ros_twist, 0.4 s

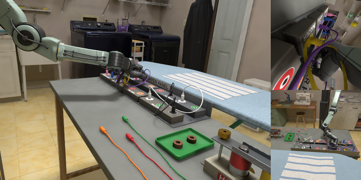R 145 -763 57, 7 -90 -42, 100 8 0, 0, tips 21 42 128, 25 66 131, 8 54 76, -13 52 67. Base. Camera -851 -402 329, 91 -28 -31, -28 -96 6

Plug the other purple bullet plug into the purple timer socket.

twist: {linear: {x: -0.005, y: 0.001, z: -0.005}, angular: {x: -0.02, y: -0.07, z: 0.01}}
gripper: {position: 0.000}
thumb: {thumb_x: 0.005, thumb_y: 0.023, thumb_z: -0.020}
index: {index_x: 0.005, index_y: -0.020, index_z: -0.022}
middle: {middle_x: 0.000, middle_y: 0.000, middle_z: 0.000}
ring: {ring_x: 0.000, ring_y: 0.000, ring_z: 0.000}
cmd_vel: {linear: {x: 0.000, y: 0.000}, angular: {z: 0.000}}
